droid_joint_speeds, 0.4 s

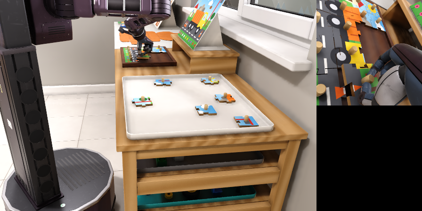R joints 90 40 -112 119 41 -62 83, 483 -71 787, -1 0 -100, 97 22 -1, 3, tips 15 28 90, 15 48 91, 5 38 54, -9 35 48, -18 35 44. Torso joints 555. Base. Camera -399 -1110 1161, 62 65 -43, 73 -68 2

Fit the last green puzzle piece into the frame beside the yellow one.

[-0.02, -0.01, -0.01, -0.02, -0.02, 0.01, 0.01, 1.00, 0.000, 0.000, 0.000, 0.000, 0.000, 0.000, 0.000, 0.000, 0.000, 0.000, 0.000, 0.000, 0.000, 0.000, 0.000, 0.000, 0.000, 0.000, 0.000]
